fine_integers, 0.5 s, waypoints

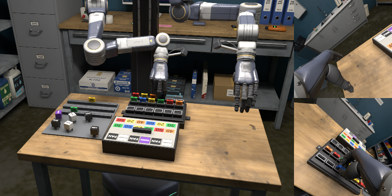R 338 163 962, 4 0 -100, 100 8 4, 2, tips 14 35 124, 23 53 124, 4 52 125, -10 43 56, -22 42 51. L 548 455 1071, 0 -1 -100, -100 -1 0, 96, tips 15 12 123, 21 -106 124, 4 -106 125, -13 -107 122, -28 -104 102. Base. Camera 1526 317 1566, -87 -16 -46, -19 98 0
33808,16282,96187,21141,22879,426,249,1434,3488,12355,2343,5295,12448,400,5179,12541,-1018,4300,5637,-2202,4190,5119,54758,45509,107092,22314,-21998,45,9600,1507,1200,12308,2108,-10568,12423,401,-10622,12529,-1253,-10689,12155,-2814,-10439,10221,0,0,0

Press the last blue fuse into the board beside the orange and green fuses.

33491,15937,93877,21188,22901,418,0,2531,8819,8299,1633,2433,10769,300,2279,10341,-983,4347,5568,-2164,4130,5062,54756,45509,107115,22317,-22000,33,9600,1507,1200,12308,2109,-10568,12423,401,-10622,12529,-1253,-10689,12155,-2814,-10439,10221,-2,4,0
